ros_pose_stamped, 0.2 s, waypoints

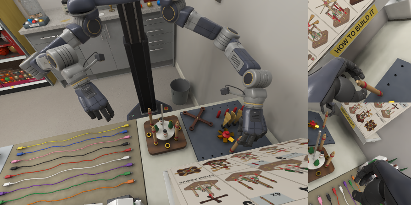R 512 -171 268, 0 0 -100, 86 51 0, 17, tips 15 31 124, 24 63 126, 6 63 125, -10 40 66, -21 39 60. L 667 327 135, 8 -3 -100, -94 33 -9, 21, tips 15 -29 124, 24 -65 125, 6 -65 126, -10 -40 66, -22 -39 59. Base. Camera 883 -16 708, -65 5 -76, 19 98 -9
right_pose: {position: {x: 0.5125, y: -0.1707, z: 0.2677}, orientation: {x: -0.496, y: -0.868, z: -0.001, w: 0.001}}
right_gripper: {position: 0.0167}
right_thumb: {thumb_x: 0.0152, thumb_y: 0.0311, thumb_z: 0.1243}
right_index: {index_x: 0.0238, index_y: 0.0631, index_z: 0.1255}
right_middle: {middle_x: 0.0057, middle_y: 0.0626, middle_z: 0.1249}
right_ring: {ring_x: -0.0098, ring_y: 0.0403, ring_z: 0.0660}
right_little: {little_x: -0.0214, little_y: 0.0388, little_z: 0.0595}
left_pose: {position: {x: 0.6667, y: 0.3266, z: 0.1351}, orientation: {x: -0.576, y: 0.816, z: -0.036, w: 0.026}}
left_gripper: {position: 0.0212}
left_thumb: {thumb_x: 0.0147, thumb_y: -0.0289, thumb_z: 0.1240}
left_index: {index_x: 0.0238, index_y: -0.0651, index_z: 0.1252}
left_middle: {middle_x: 0.0063, middle_y: -0.0651, middle_z: 0.1255}
left_ring: {ring_x: -0.0102, ring_y: -0.0402, ring_z: 0.0657}
left_little: {little_x: -0.0215, little_y: -0.0391, little_z: 0.0590}
base: {forward: 0.0000, left: 0.0000, turn_left: 0.000}

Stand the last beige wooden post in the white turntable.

right_pose: {position: {x: 0.5126, y: -0.1705, z: 0.2677}, orientation: {x: -0.496, y: -0.868, z: -0.001, w: 0.001}}
right_gripper: {position: 0.0165}
right_thumb: {thumb_x: 0.0153, thumb_y: 0.0309, thumb_z: 0.1243}
right_middle: {middle_x: 0.0057, middle_y: 0.0625, middle_z: 0.1249}
right_ring: {ring_x: -0.0099, ring_y: 0.0403, ring_z: 0.0661}
right_little: {little_x: -0.0210, little_y: 0.0392, little_z: 0.0595}
left_pose: {position: {x: 0.6667, y: 0.3267, z: 0.1353}, orientation: {x: -0.576, y: 0.816, z: -0.036, w: 0.026}}
left_gripper: {position: 0.0143}
left_thumb: {thumb_x: 0.0147, thumb_y: -0.0325, thumb_z: 0.1240}
left_index: {index_x: 0.0238, index_y: -0.0611, index_z: 0.1252}
left_middle: {middle_x: 0.0063, middle_y: -0.0601, middle_z: 0.1255}
left_ring: {ring_x: -0.0103, ring_y: -0.0401, ring_z: 0.0657}
left_little: {little_x: -0.0212, little_y: -0.0391, little_z: 0.0591}
base: {forward: -0.0002, left: -0.0001, turn_left: 0.000}
